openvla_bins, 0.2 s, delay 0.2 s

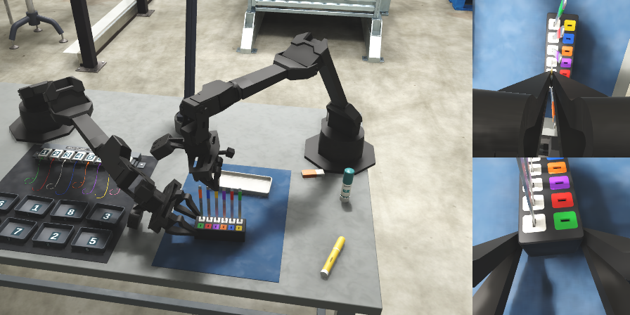R -95 163 1100, 75 60 29, -14 56 -81, 46. L -49 66 1040, 17 80 57, -8 59 -80, 1. Camera 801, 0 -81 -59

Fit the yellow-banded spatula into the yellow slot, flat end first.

128 128 128 128 128 128 169 128 122 123 128 128 128 0
